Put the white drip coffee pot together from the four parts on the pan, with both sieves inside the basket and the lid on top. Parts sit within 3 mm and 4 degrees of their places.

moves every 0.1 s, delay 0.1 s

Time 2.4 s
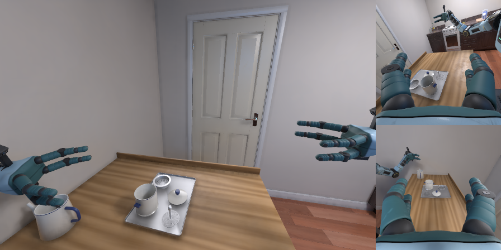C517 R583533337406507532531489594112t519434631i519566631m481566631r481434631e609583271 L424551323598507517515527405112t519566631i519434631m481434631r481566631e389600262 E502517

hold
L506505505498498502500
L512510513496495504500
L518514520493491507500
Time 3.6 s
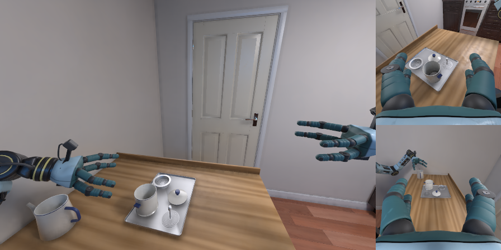C517 R583533337406507532532489594112t519434631i519566631m481566631r481434631e609583271 L439565341583539540540509409112t519566631i519434631m481434631r481566631e385594262 E502517

L521518522489485511500
L520519522488485512500
L521519523488485512500
L521519523488485512500
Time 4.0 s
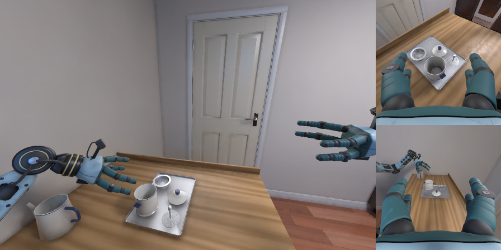C517 R583533337406507532532489594112t519434631i519566631m481566631r481434631e609583271 L446572349569555546554503416112t519566631i519434631m481434631r481566631e385589267 E502517

L521520522489485511500
L520521521492488509500
L518522519495492506500
L514521515
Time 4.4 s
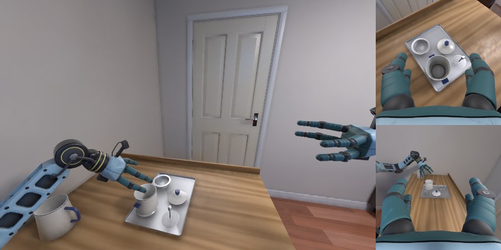C517 R583533337406507532532489594112t519434631i519566631m481566631r481434631e609583271 L453580358553570548567500426112t519566631i519434631m481434631r481566631e391586278 E502517

L509517509
L505511504
hold
L500501499500500500500
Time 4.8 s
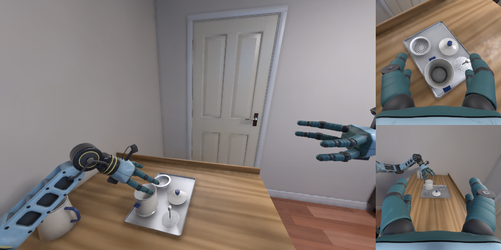C517 R583533337406507532531489594112t519434631i519566631m481566631r481434631e609583271 L456585361552571548568500426112t519566631i519434631m481434631r481566631e393587279 E502517

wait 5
L499499498
hold
hold
hold
L499505496
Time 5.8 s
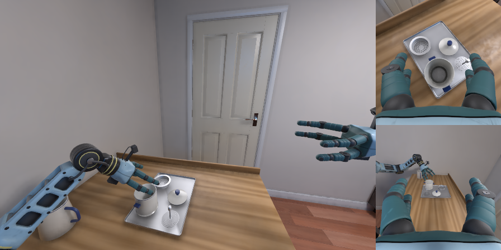C517 R583533337406507532531489594112t519434631i519566631m481566631r481434631e609583271 L456585361552571548568500426112t519566631i519434631m481434631r481566631e393587279 E502517

L498512494
L499519495
L501522498
L504520501
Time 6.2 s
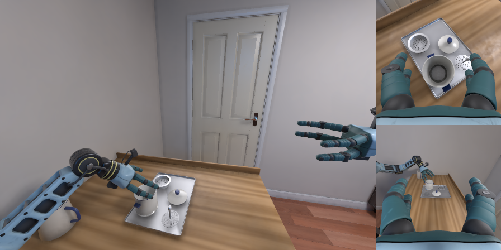C517 R583533337406507532531489594112t519434631i519566631m481566631r481434631e609583271 L456589360552571548568500426112t519566631i519434631m481434631r481566631e392588277 E502517

L504518502
L503513502
L502510501
hold
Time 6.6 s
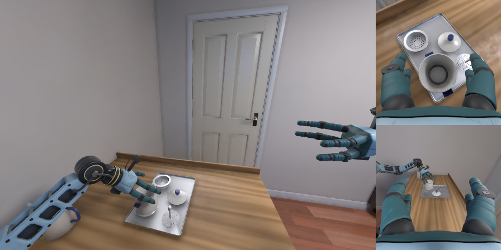C517 R583533337406507532531489594112t519434631i519566631m481566631r481434631e609583271 L457595360552571548568500426112t519566631i519434631m481434631r481566631e392591276 E502517

L500502500500499500500
hold
hold
hold
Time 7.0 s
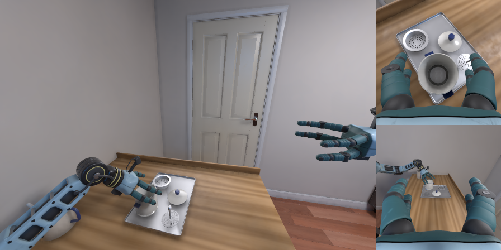C517 R583533337406507532531489594112t519434631i519566631m481566631r481434631e609583271 L457597361552571548568500427112t519566631i519434631m481434631r481566631e392591276 E502517

Lt500494500i500502499m500502499r500498499
Lt500489501i500504500m500504500r500496500
Lt500488501i500505501m500505501r500495501
Lt500486500i500507501m500507501r500493501
Lt500490499i500507501m500507501r500493501
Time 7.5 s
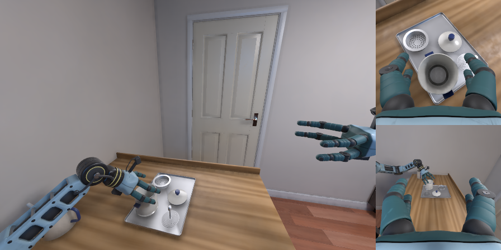C517 R583533337406507532531489594112t519434631i519566631m481566631r481434631e609583271 L457596361552571548568500427100t519554632i519438631m481438631r481562631e392591276 E502517

Li500507500m500507500r500493500
Li500507500m500507500r500493500
Li500507500m500507500r500493500
Li500507500m500507500r500493500
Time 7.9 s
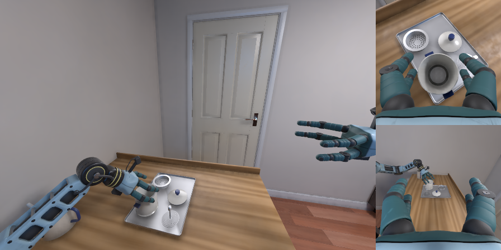C517 R583533337406507532531489594112t519434631i519566631m481566631r481434631e609583271 L457596361552571548568500427082t519546631i519448632m481448632r481552632e392591276 E502517

Li500507499m500507499r500493499
hold
Lm500507499r500493499
Lm500509499r500491499
Lm500511499r500489499e503502502
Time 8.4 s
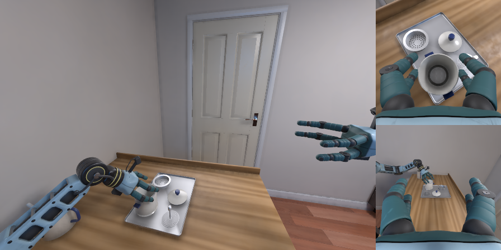C517 R583533337406507532531489594112t519434631i519566631m481566631r481434631e609583271 L457597361552571548568500427075t519546631i519455631m481451631r481549631e392591276 E502517

L500497498m500514500r500486500
L500494498m500516501r500484501
L500486499r500483501
L499477499
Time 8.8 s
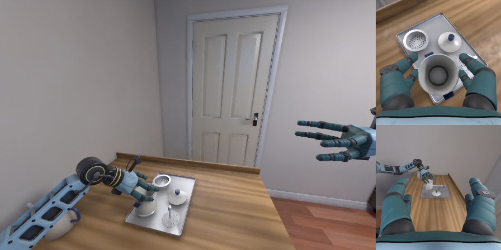C517 R583533337406507532531489594112t519434631i519566631m481566631r481434631e609583271 L457595361552571548568500427075t519546631i519455631m481452630r481548630e393591276 E502517

L496465498500496500500
L493456497500491500500
L488458495500485500500
L485466494500482500500
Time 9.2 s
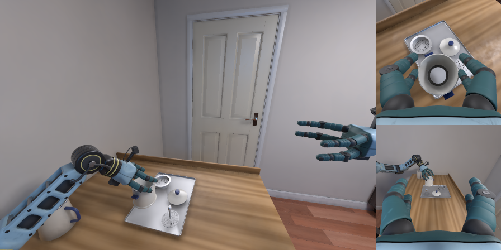C517 R583533337406507532531489594112t519434631i519566631m481566631r481434631e609583271 L456584360549571551573500431075t519546631i519455631m481452631r481548631e393588279 E502517

L487480495500485500500
hold
hold
hold
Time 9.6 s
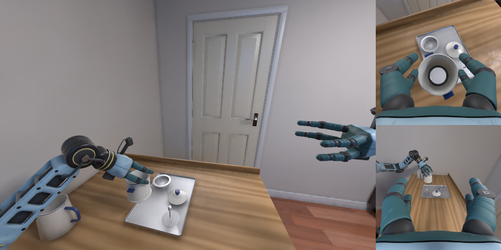C517 R583533337406507532531489594112t519434631i519566631m481566631r481434631e609583271 L452577360540571558582500443075t519546631i519455631m481452631r481548631e392584279 E502517

hold
hold
hold
L488492497500494500500
